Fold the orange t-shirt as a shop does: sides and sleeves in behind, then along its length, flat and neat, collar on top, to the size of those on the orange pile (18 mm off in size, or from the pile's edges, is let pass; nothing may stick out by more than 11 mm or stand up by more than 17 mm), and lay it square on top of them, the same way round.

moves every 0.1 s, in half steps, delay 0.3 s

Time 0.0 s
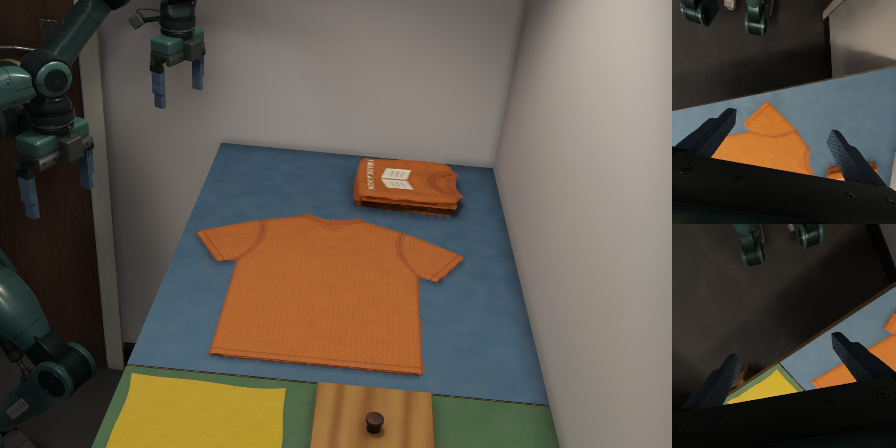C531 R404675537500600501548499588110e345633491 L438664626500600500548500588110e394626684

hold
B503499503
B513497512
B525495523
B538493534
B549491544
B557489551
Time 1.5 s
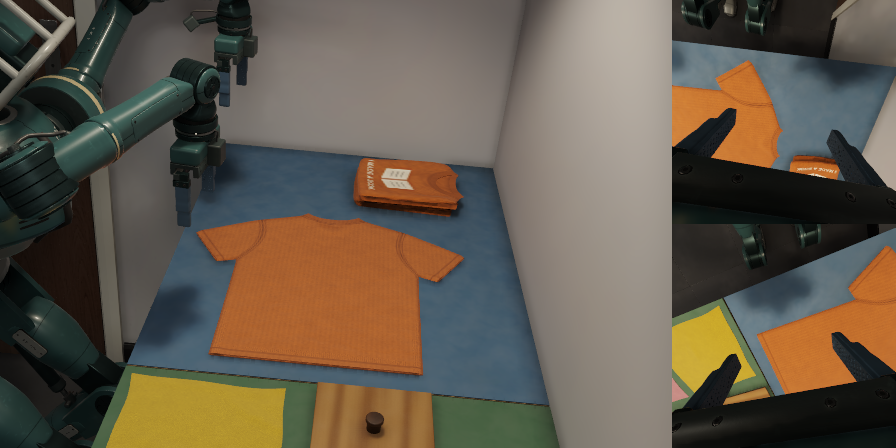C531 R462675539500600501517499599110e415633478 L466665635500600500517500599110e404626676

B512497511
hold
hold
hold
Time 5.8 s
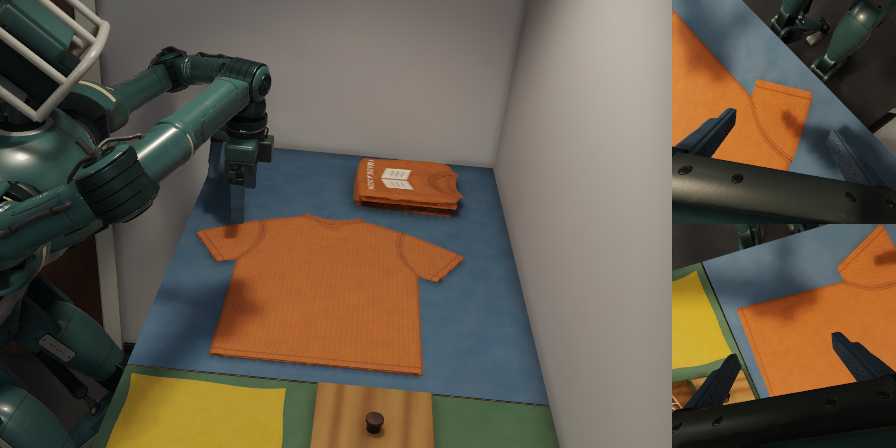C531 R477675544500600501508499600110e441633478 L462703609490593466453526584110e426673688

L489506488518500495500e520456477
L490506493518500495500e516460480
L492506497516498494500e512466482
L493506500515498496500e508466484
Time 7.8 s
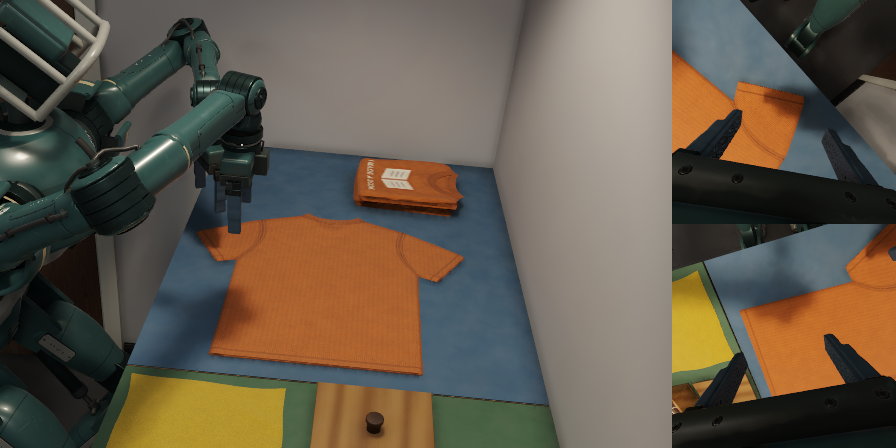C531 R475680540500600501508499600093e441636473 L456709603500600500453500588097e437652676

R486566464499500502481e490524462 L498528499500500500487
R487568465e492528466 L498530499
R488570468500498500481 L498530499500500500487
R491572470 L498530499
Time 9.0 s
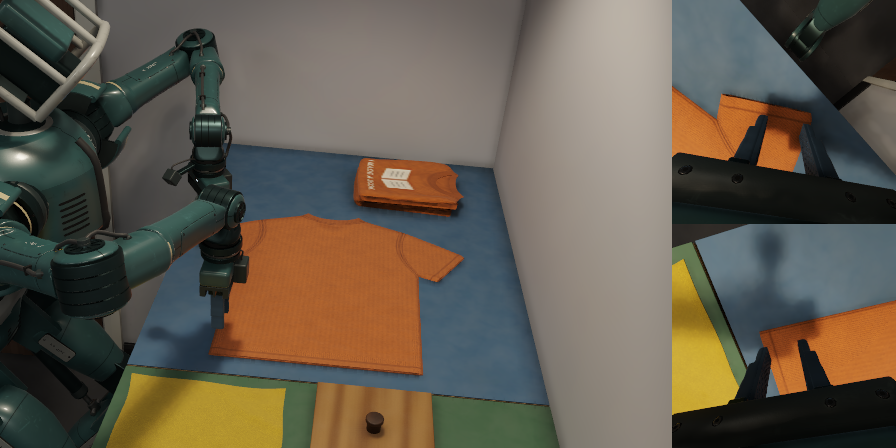C531 R470721521500600500508500600034e437654454 L455726602500600500453500588040e441657675

R501514498 L500506500
hold
hold
hold
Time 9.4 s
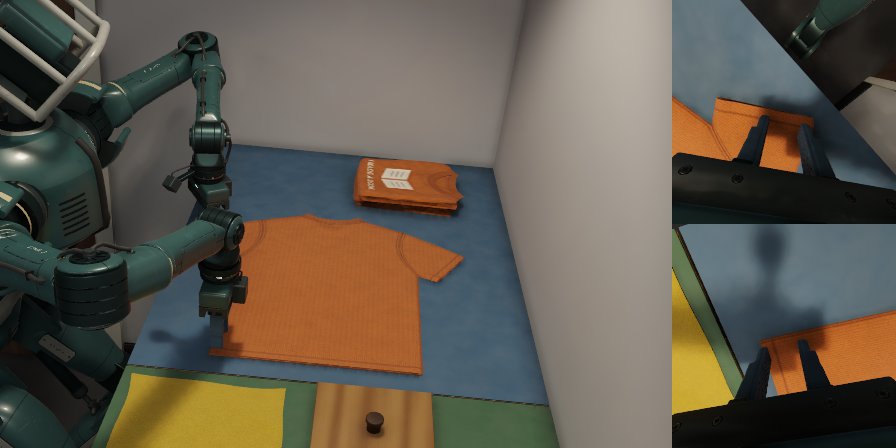C531 R470729519500600500508500600034e438657453 L455729602500600500453500588035e442659674

R500500500
hold
R500506500 L500506500
R500512500 L500512500
R500516500 L500516500
R500516500 L500514500
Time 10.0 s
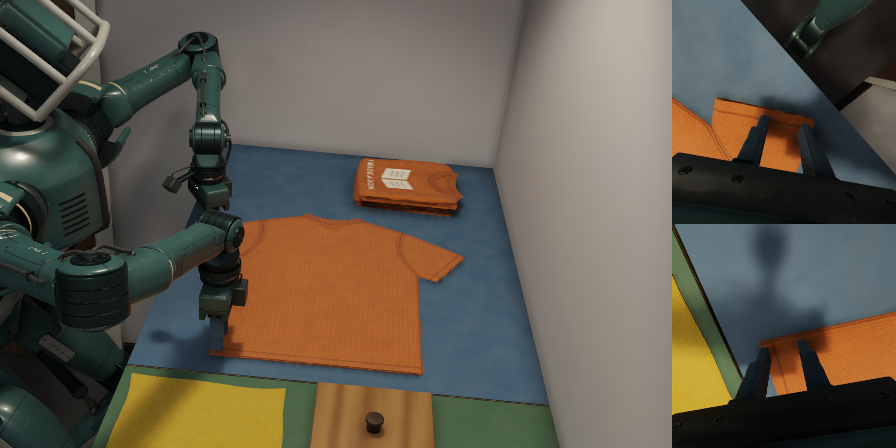C531 R470729519500600500508500600034e438658453 L455729602500600500453500588035e442659675

R500514500 L500512500500500500497
L500510500
R500510500 L500508500
R500508500 L500506500
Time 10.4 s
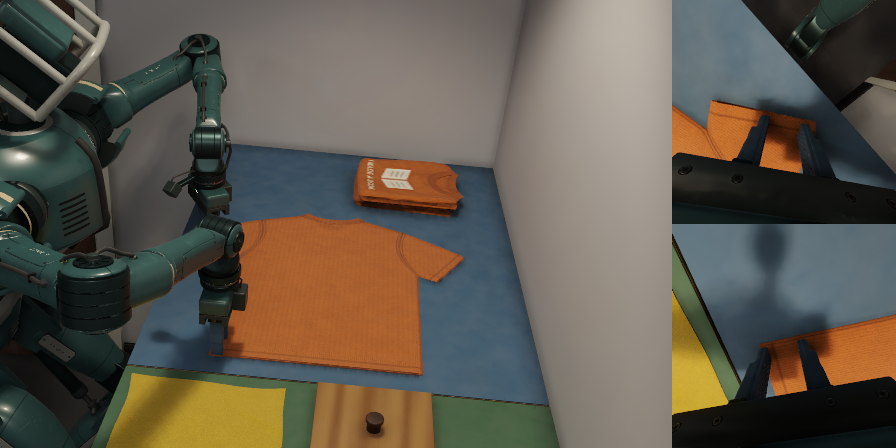C531 R470732519500600500508500600034e438659453 L455732602500600500453500588035e443660674

hold
R500506500
L500504500
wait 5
R499504502500500500496 L500504500500500500496
R499506504 L501504498
R499506504500500500495 L502504497500500500496
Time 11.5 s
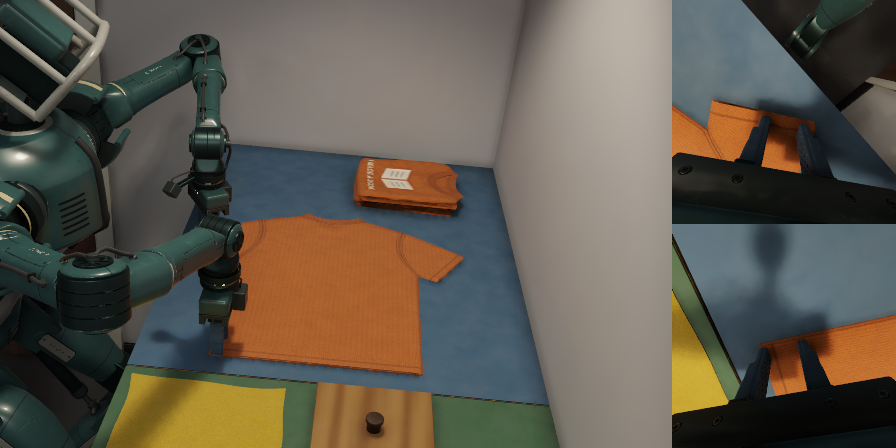C531 R470732519500600500508500600034e438659453 L455732602500600500453500588033e443660674

R499506504 L503504495
R499506504502500501495 L503504495500500500496
R501506506
R501506506499500502496 L502504497502500501495
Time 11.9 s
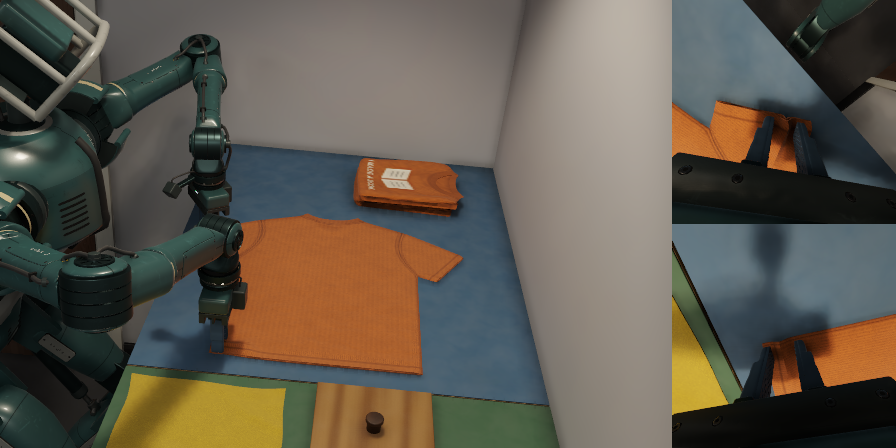C531 R470732520501600500508500600026e439659453 L455732601500600500453500588025e443660674

R498506506 L503506495
R499506504502500501495 L503504495500500500496
R499506504 L503504495
R499506504500500500496 L502506497500500500496
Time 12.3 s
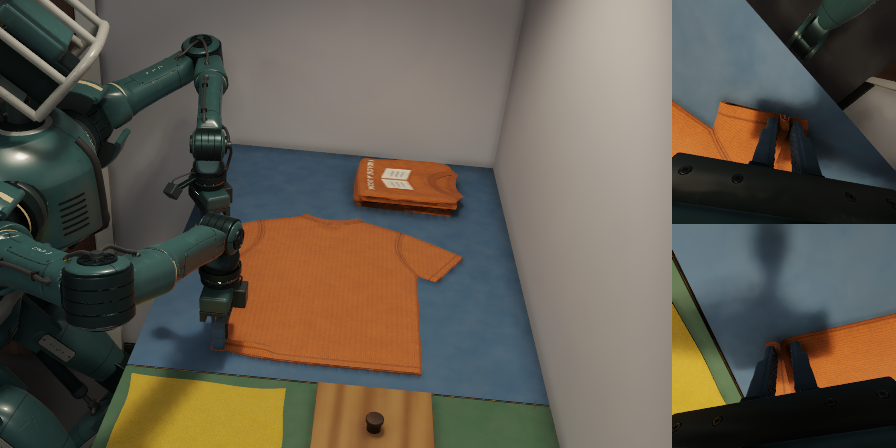C531 R470732521500600500508500600018e439659454 L456732601500600501453499588016e444660673

R500506507 L503504495
R500506507499500502497 L502504497500500500497
L502506497
R501506503502500501500
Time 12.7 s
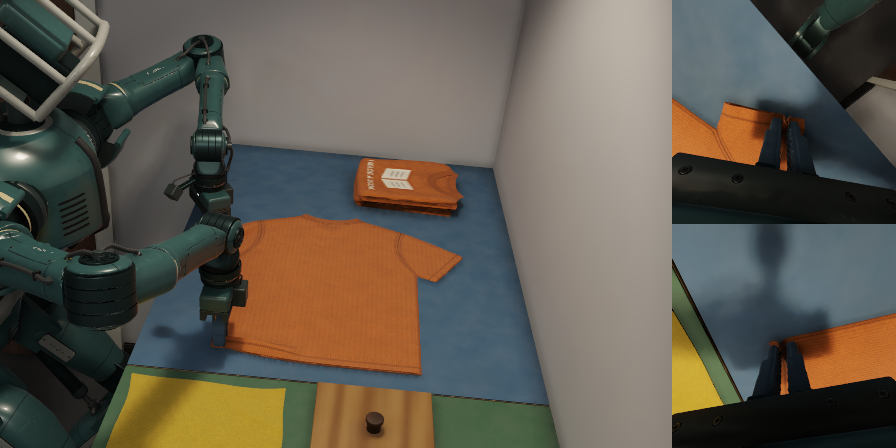C531 R470732522501600500508500600009e440659455 L456732600500600500453500588008e445660672

L501504498
hold
R499506502500500500490
L502506501
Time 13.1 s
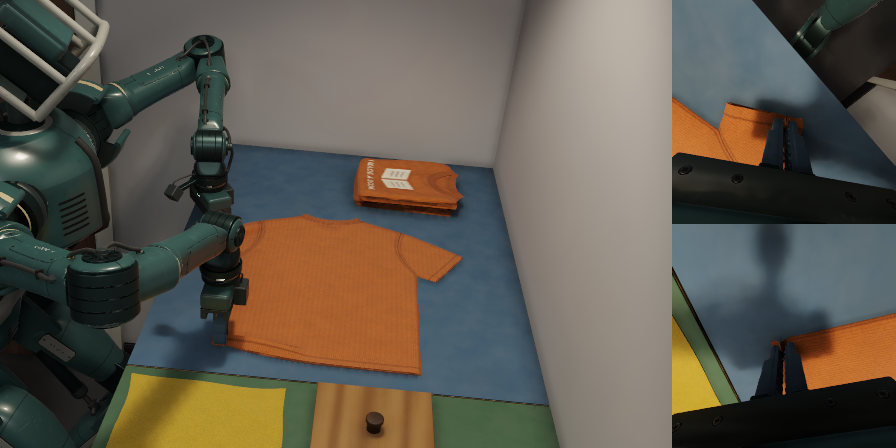C531 R470732523500600500508500600005e441659455 L457732599500600500453500588004e446659671

hold
R498506499501500503500
hold
L500504500
hold
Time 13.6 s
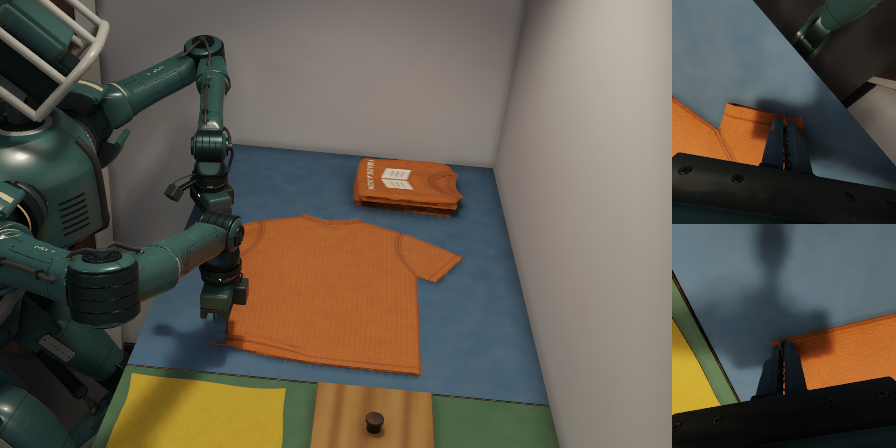C531 R470732523501600500508500600004e441659456 L457732599500600500453500588004e446659671

hold
hold
L502506501
hold
hold
hold
L500504500
hold
hold
hold
L502506501
hold
hold
L500504500
hold
hold
L500506500
hold
hold
L502504501
hold
hold
L500506500
hold
hold
hold
R498508499 L500504500
hold
R498506499
L500506500
hold
hold
hold
L500504500
hold
hold
L500506500
hold
hold
hold
L500504500
hold
hold
L500506500
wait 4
R498504499 L500502500501502503500
R500502500499500504500 L500498500499504504500
R500500500500498507500 L503490499497506505500
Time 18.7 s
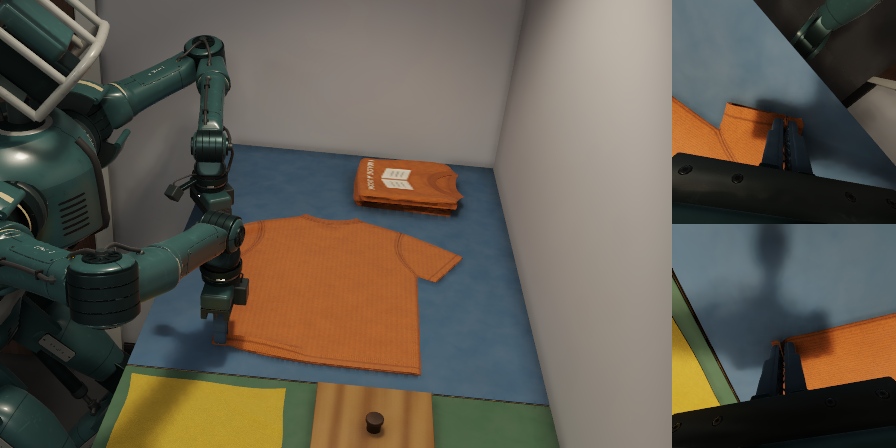C531 R470732523500600500508500600004e441659455 L457732599500600500453500588004e446660671

R500496500501498510500 L503482499496508507500
R501490498499500512500 L506474499497510508500
R503486499500500514500 L507468500496512509500
R507482500502500516500 L513462499495514511500
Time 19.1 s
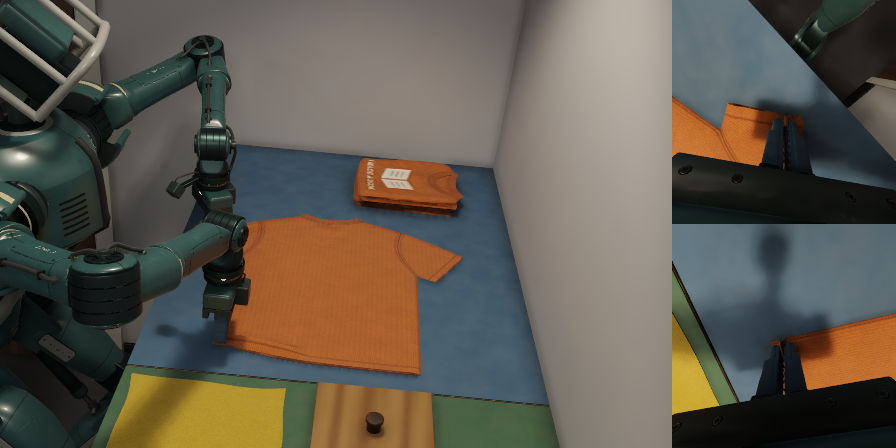C531 R470731523497600500507500600004e441659456 L457731599497600499456500590004e445660672

R510480499502500518500 L518458498494516513500
R511480498501500520500 L526456498494518516500
R514480500500500522500 L533456498495520518500
R519480501502500523500 L543456497495522518500
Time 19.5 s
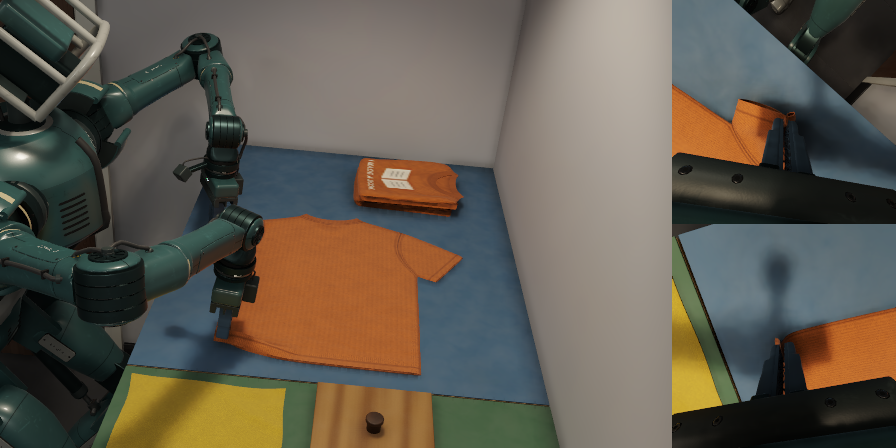C531 R471728523486599501507500600004e442659457 L459723599490599496465500594004e444659673

R523480498502500523500 L548456496496522517500
R524480497502500523500 L554460495498522518500e530484460
R527482496502500523500 L558464496498522518500
R528486497502500523500 L563470496498522518500
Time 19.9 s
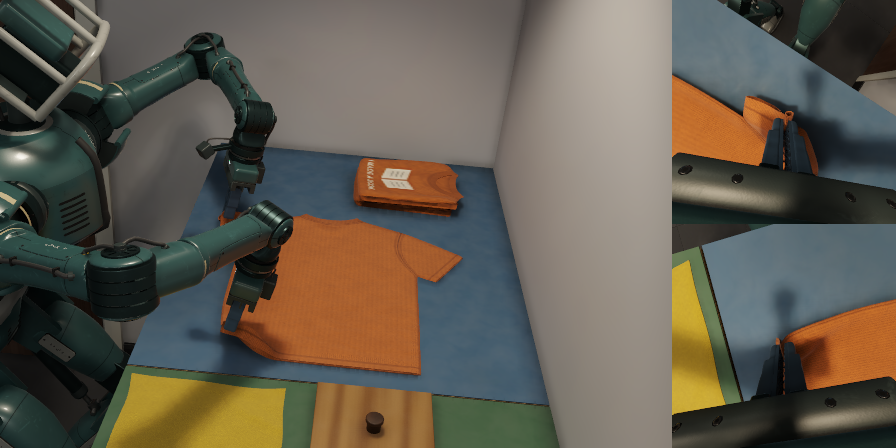C531 R475724523470595502507500600004e445660461 L467714598476597495479500598004e447657670

R530488498500500522500 L564476495499520516500
R530492498501500520500 L561482495499518516500
R527494499502500518500 L558486496500518514500
R526496498500500514500 L553492497502516511500
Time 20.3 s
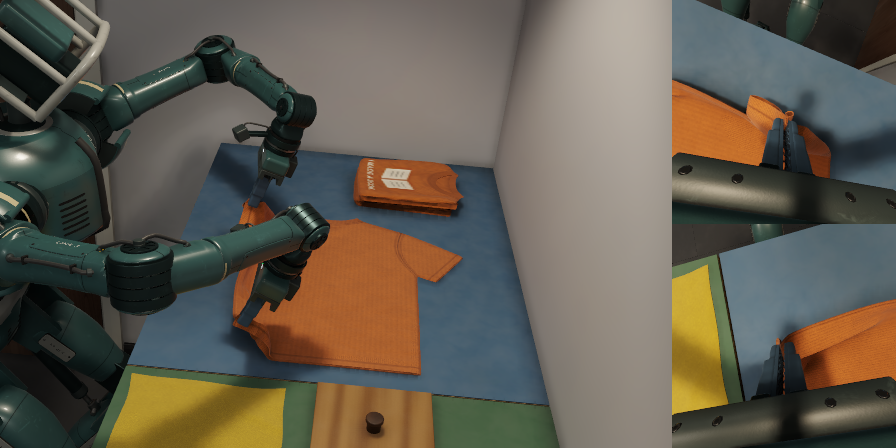C531 R480720522455589503507500600004e450662468 L479706597463593498495500600004e453655660

R521496497499500509500 L547496495501514506500e521492447
R517498497499500504500 L538498497500512500500e512484457
R513500499 L530498498501508496500e507488471
R510502499 L522500500501506496500e505494482
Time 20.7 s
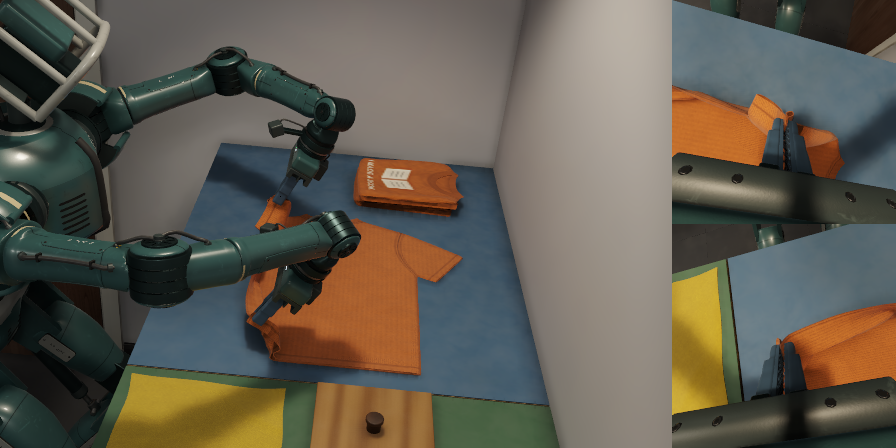C531 R486719522444583504507500600004e454665477 L491704596454589503507500600004e461657648

R507500500499500497500 L514500500
L506500499499502497500
hold
hold
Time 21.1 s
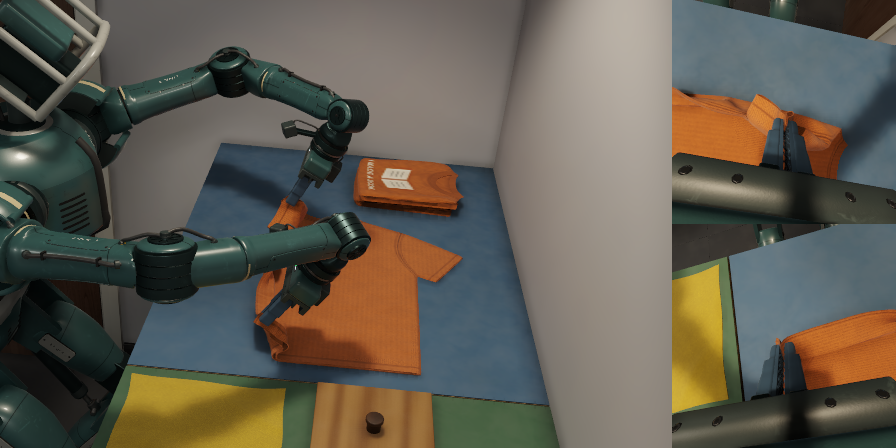C531 R489719521443582504507500600004e456666480 L497703596455589506513500599004e463654640

hold
hold
hold
hold
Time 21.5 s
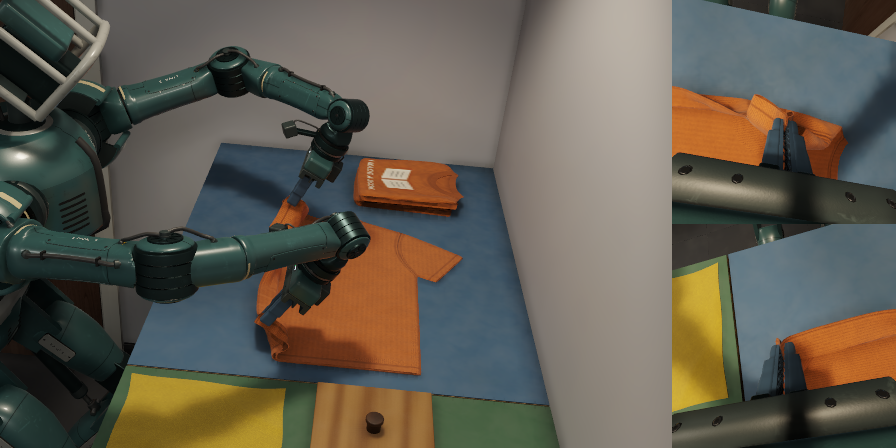C531 R489718521444583504507500600004e456666480 L497704596456590506514500599004e463654641

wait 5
R498500499
R496500499 L496500499 B502500500
R490500501 L490500501 B504500500
R487500501 L487500501 B506500500
R486500500 L486500500 B508500500
R483500501 L483500501 B509500501
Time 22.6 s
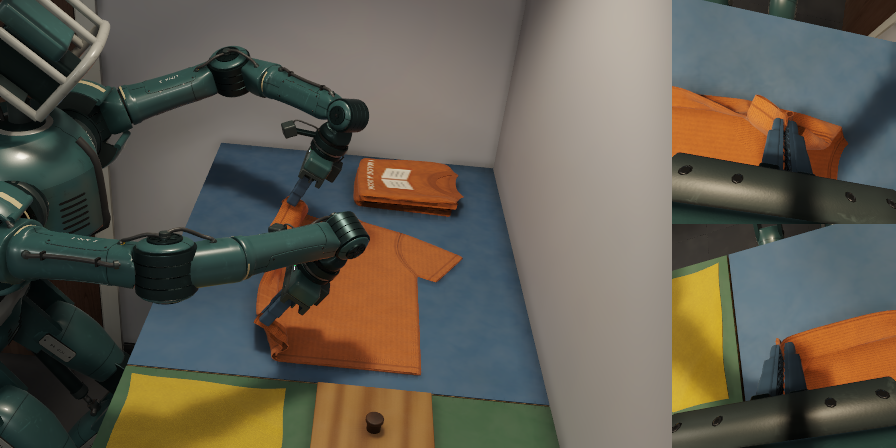C531 R489718521444583504507500600004e456666479 L497704596456590506514500599004e463654641

R480500501 L480502501 B510500501
R477500502e491492482 L477500502 B511500501
R474500502e489490481 L474500502 B513500500
R471500500e490494479 L473500501 B514500500
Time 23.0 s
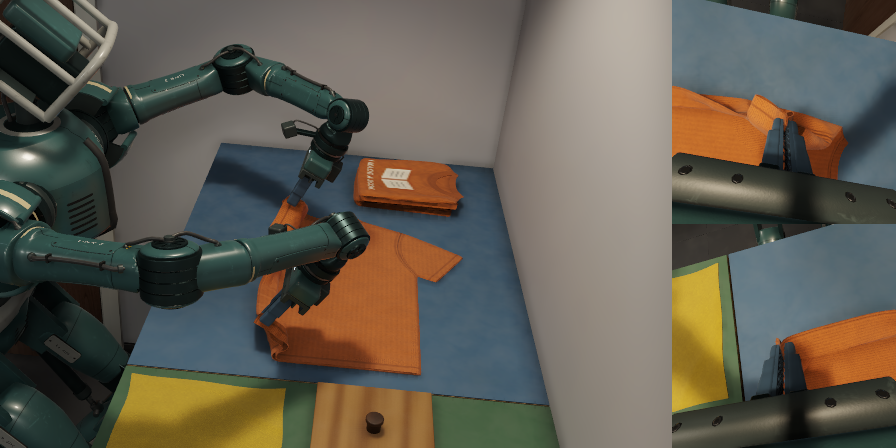C531 R489719521444583504507500600004e458666476 L497704596456590506513500599004e465654643

R470500502e488494478 L471500500 B515500501
R470500502e491494482 L468500500 B515500501
R467500502499502502500 L467500502 B516500501
R466500501 L467500502 B517500501
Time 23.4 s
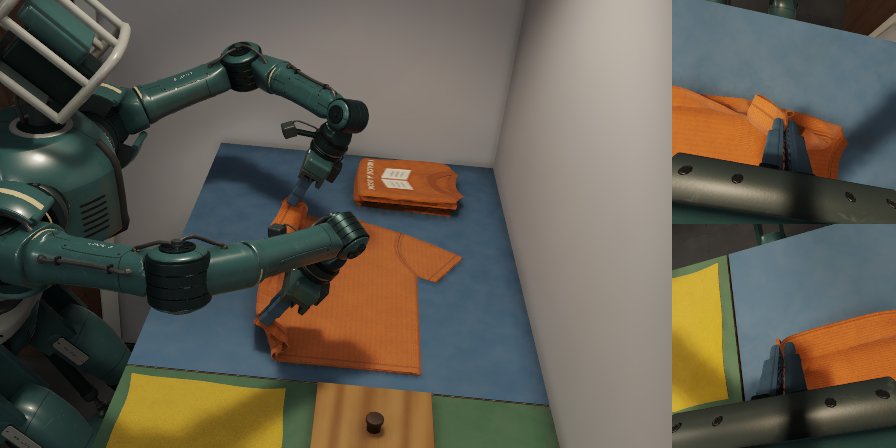C531 R488719521444583504507500600004e461664472 L497704596456590506513500599004e469653647

R466500501 L467500502501502503500 B517500501
R467500502 L467500502 B517500501
R466500504 L466500501e487490515 B517500501
R467500502 L467500502e486490517 B517500501
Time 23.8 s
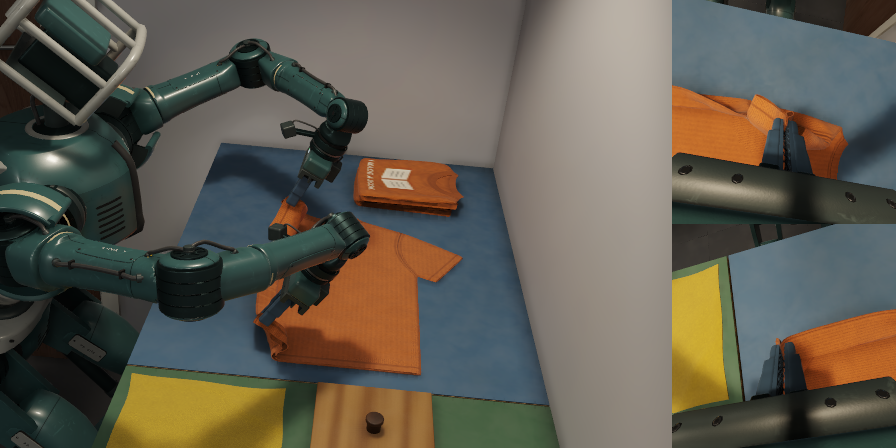C531 R488719521444583504507500600004e466663467 L497704596456590506513500599004e473653651

R467500502 L467500502 B516501500
R468500500 L470500502 B515501500
R470500502 L470500502 B515500501
R472500503 L473498501 B514499501
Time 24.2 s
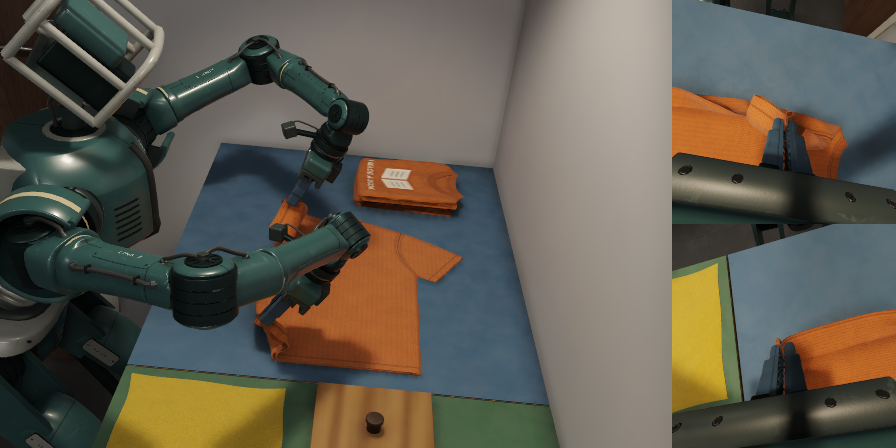C531 R489719522444582504507500600004e471663463 L497704596456589506514500599004e477652654

R473500501 L476498500 B513500501
R476498500e491492489 L477500502 B512500500
R480498501e493490493 L479502503 B511500500
R483500501 L483500501 B509500500
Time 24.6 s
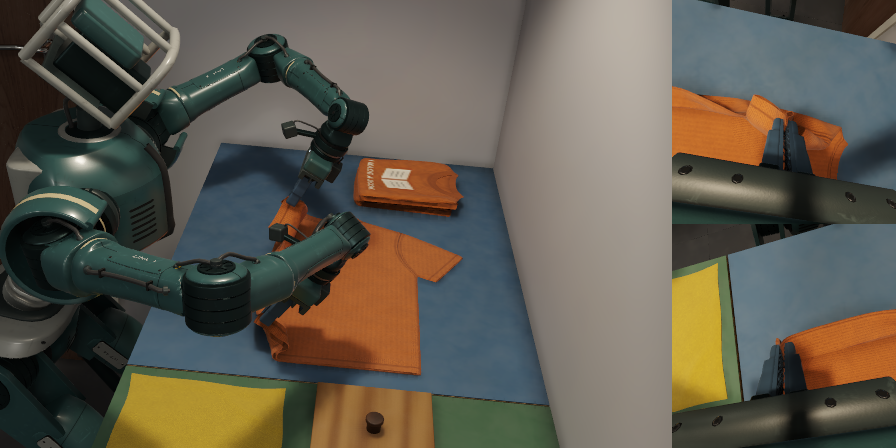C531 R488719522443582504507500600004e475663459 L497704596456589506513500599004e481652657

R483502501 L484500499 B508500501
R487500501 L487500501 B506500501
R493500500 L490500501 B505500500
R494500501
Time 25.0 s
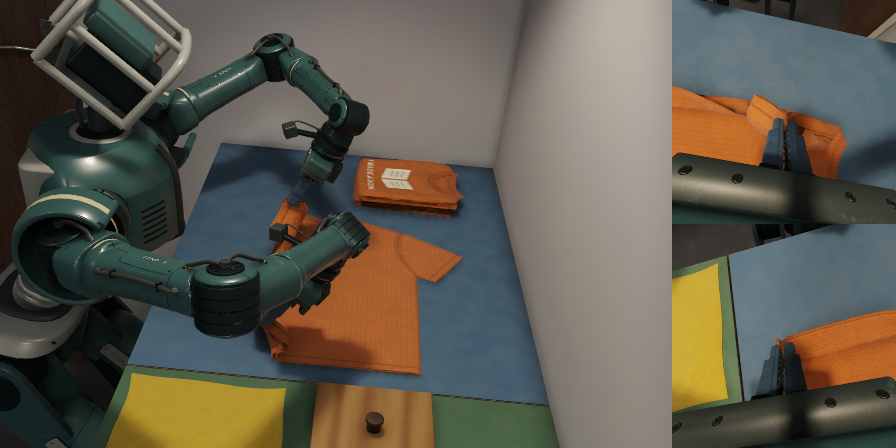C531 R489719521443582504507500600004e479661457 L497704596456589506513500599004e485651658

hold
hold
hold
hold
